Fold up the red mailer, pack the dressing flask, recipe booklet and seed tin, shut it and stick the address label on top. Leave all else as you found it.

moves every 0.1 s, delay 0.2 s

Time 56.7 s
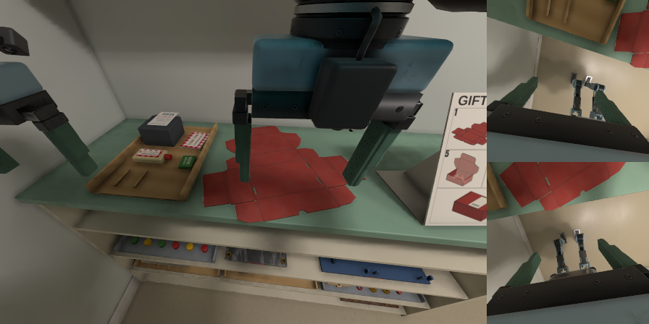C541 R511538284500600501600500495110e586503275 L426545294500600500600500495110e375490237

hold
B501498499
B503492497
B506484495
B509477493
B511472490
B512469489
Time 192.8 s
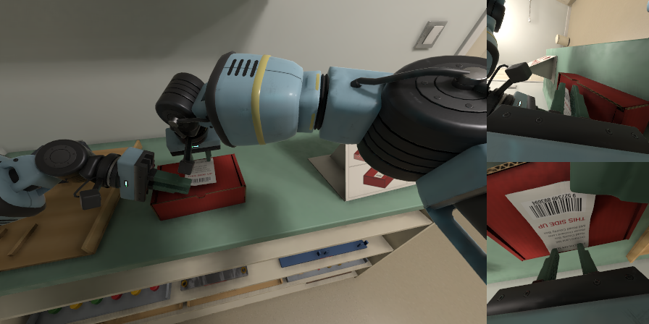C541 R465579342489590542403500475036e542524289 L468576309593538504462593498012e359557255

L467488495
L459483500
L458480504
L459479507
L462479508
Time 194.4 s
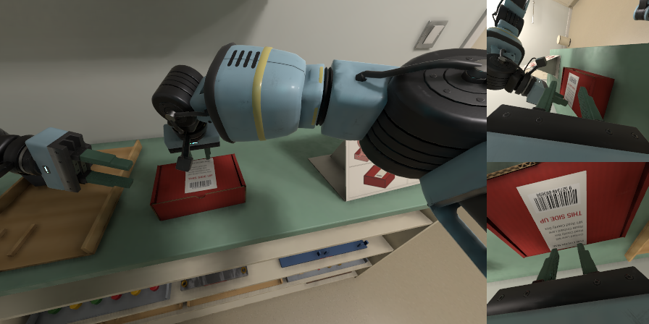C541 R466576339489590541403500475036e545521288 L441563309593537504463593498057e352551239

R500510500
R500504500
R500497500
R500490498
R502490490
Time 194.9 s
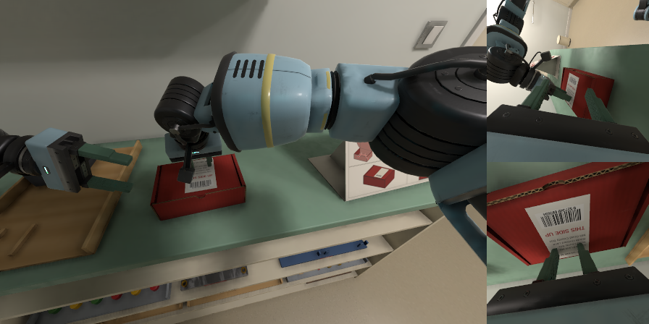C541 R467579337490590542403500475036e545522289 L441563309593537504463593498070e352551239

R505499482
R504509486
R501514495
R500510500
R500504500
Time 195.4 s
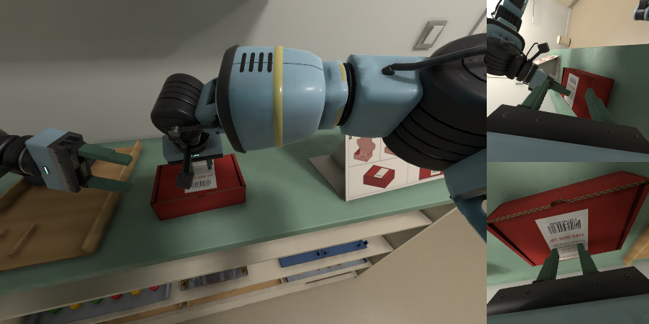C541 R468579331489590542403500475036e548521289 L441563309593537504463593498070e352551239

R500496500
R500489499
R503491490e504490497
R505500482e508490497 Le500496500
R504509486
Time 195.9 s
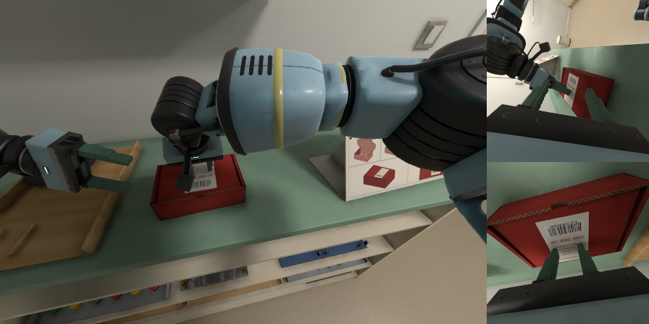C541 R468576330490590541403500475036e549518288 L441563309593537504463593498070e352551239

R501513495
R500510500 L500501501
R499503500
R499496500
R500489499
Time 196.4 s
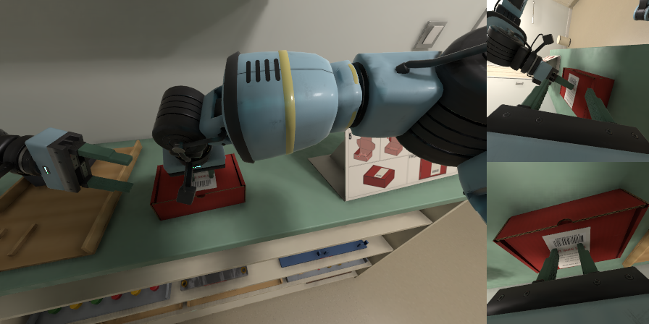C541 R469579326490590542403500475036e550518288 L441563309593537504463593498070e352550240

R502491491
R505499483
R504508486
R501513495
R500511500
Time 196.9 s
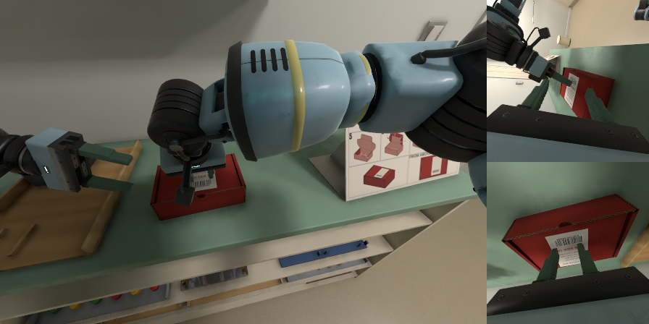C541 R471578321489590542403500475036e552516287 L441563309593537504463593498070e352550239

hold
hold
R504486502
R511469504499500500534
R525466508
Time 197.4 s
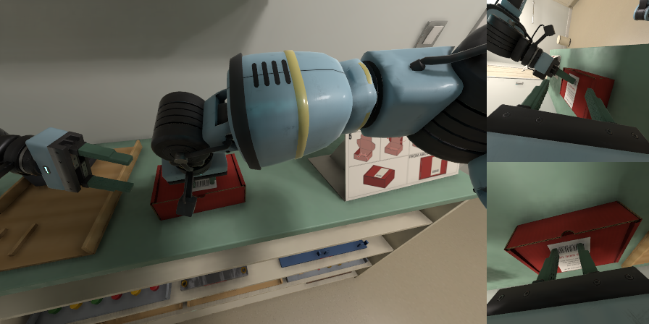C541 R471578321490590541403501475036e553516287 L441563309593537504463593498070e352550239

R537475511
R544482513e540492494
R544485513
R544485513
R541486512
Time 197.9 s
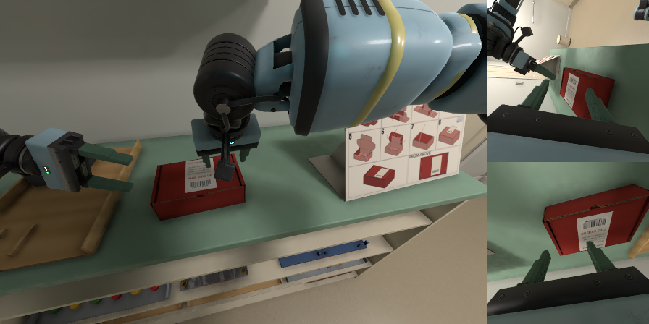C541 R493564327489591541403500475070e571511284 L441564309593537504463593498070e352550239

R525492507
R509498503
R500500500
hold
R500500500
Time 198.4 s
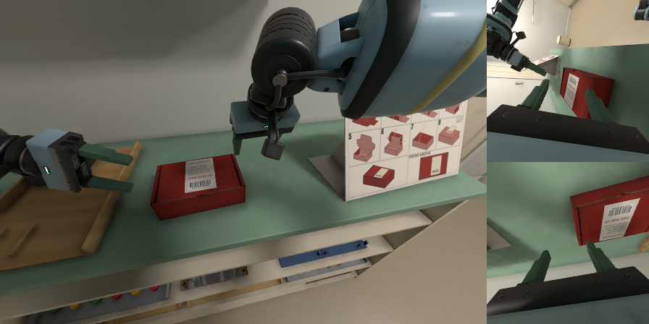C541 R502560330489591541403500475070e581511282 L441564309593537504463593498070e352550239

hold
hold
R501500500
R501500500
hold
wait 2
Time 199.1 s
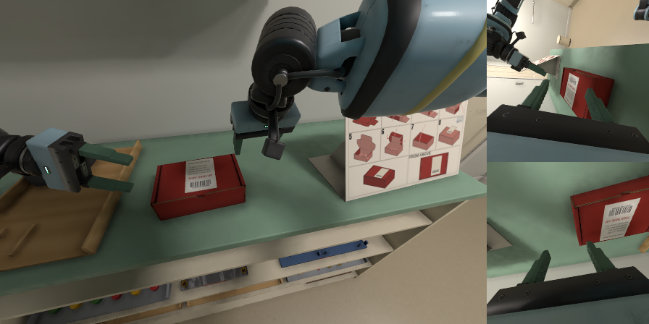C541 R502560330490591541403500475070e581511282 L441564309593537504463593498070e352550239

hold
hold
hold
hold
hold
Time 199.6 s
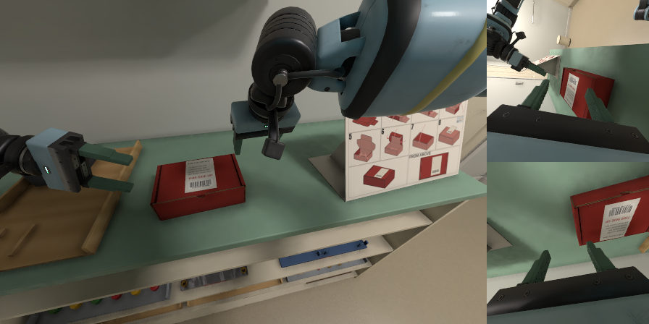C541 R502560330490591541403500475070e581511282 L441564309593537504463593498070e352550239

hold
hold
hold
hold
hold
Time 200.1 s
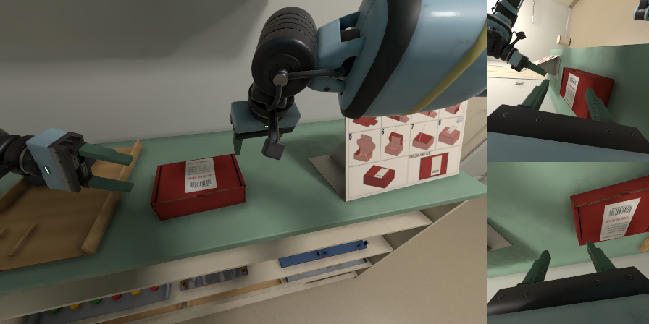C541 R502560330490591541403500475070e581511282 L441564309593537504463593498070e352550239

done
